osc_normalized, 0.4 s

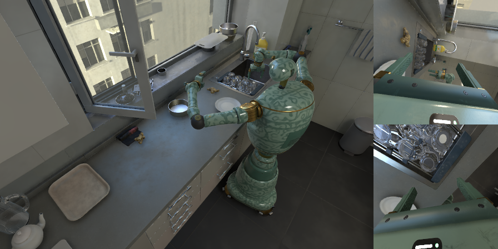R 497 -235 156, -1 0 -100, -39 -92 0, 101. L 550 271 268, 59 -77 -24, 6 -26 96, 110. Base. Camera -602 994 1137, 63 -31 -71, -47 -88 -3

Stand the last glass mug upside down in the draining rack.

[-0.066, -0.002, 0.098, 0.000, 0.000, 0.000, -0.83, 0.000, 0.000, 0.000, 0.000, 0.000, 0.000, -1.00, 0.000, 0.000, 0.000]
